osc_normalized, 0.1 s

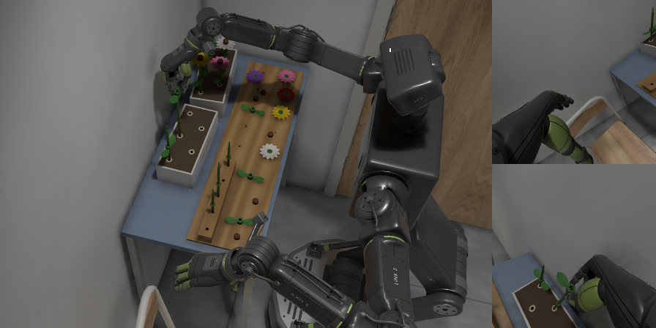R 647 -118 1040, -10 25 -96, 90 44 2, 5, tips 16 32 125, 16 59 126, 7 45 64, -10 42 57, -22 41 52. L 382 448 1071, 0 0 -100, -100 0 0, 96, tips 15 12 123, 21 -106 124, 4 -106 125, -13 -107 122, -28 -104 102. Base. Camera 221 992 2254, 11 -60 -80, -97 -25 5

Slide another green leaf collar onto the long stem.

[0.000, 0.000, 0.005, 0.000, 0.000, 0.000, 1.00, 0.000, 0.000, 0.000, 0.000, 0.000, 0.000, 0.000, 0.000, 0.000, 0.000, 0.000, 0.000, 0.000, 0.000, 0.000, 0.000, 0.000, 0.000, 0.000, 0.000, 0.000, -1.00, 0.000, 0.000, 0.000, 0.000, 0.000, 0.000, 0.000, 0.000, 0.000, 0.000, 0.000, 0.000, 0.000, 0.000, 0.000, 0.000, 0.000, 0.000]
